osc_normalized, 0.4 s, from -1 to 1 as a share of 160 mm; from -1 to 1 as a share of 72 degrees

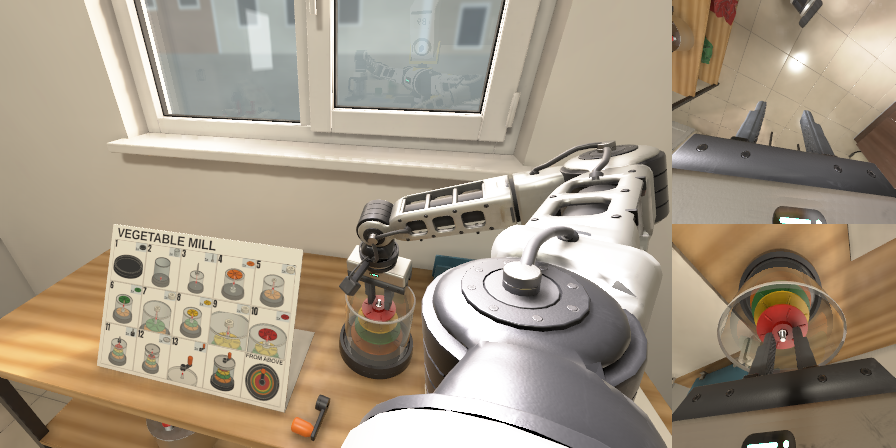R 229 -549 927, 0 -22 -98, 100 0 0, 25. L 350 251 1138, 0 0 -100, -50 87 0, 49. Base. Head -62 29. Camera 82 -80 1376, 41 -77 -49, -88 -47 0

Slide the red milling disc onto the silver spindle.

[-0.001, 0.000, -0.006, 0.006, 0.002, 0.000, 0.31, 0.000, 0.000, 0.000, 0.000, 0.000, 0.000, 0.11, 0.000, 0.000, 0.000, 0.000, 0.000]
